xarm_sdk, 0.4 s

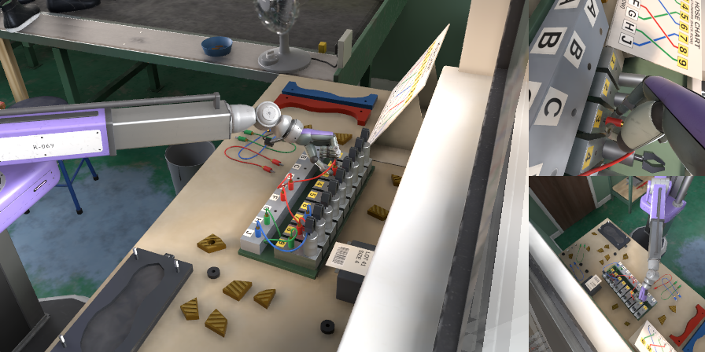R 801 492 68, 64 -39 -66, 54 84 3, 0, tips 17 38 121, 16 61 122, 7 33 70, -8 29 64, -17 31 57. Base. Camera 1142 -647 962, -34 71 -61, 92 40 -4
arm.set_servo_cartesian([801.5, 491.7, 67.9, 177.6, 48.4, 145.8])
arm.set_gripper_position(0)
arm.move_thumb(16.8, 37.8, 120.7)
arm.move_index(15.9, 60.9, 122.0)
arm.move_middle(6.9, 32.5, 70.1)
arm.move_ring(-7.8, 29.3, 63.7)
arm.move_little(-17.4, 30.7, 56.5)
base.move(0.0, 0.0, 0.0)

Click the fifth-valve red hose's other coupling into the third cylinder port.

arm.set_servo_cartesian([801.5, 492.0, 69.2, 178.3, 46.3, 146.3])
arm.move_thumb(17.0, 36.4, 120.9)
arm.move_index(15.9, 62.0, 122.0)
arm.move_middle(6.8, 32.4, 70.5)
arm.move_ring(-8.7, 29.3, 63.7)
arm.move_little(-18.4, 30.7, 56.5)
base.move(0.1, -0.1, 0.0)
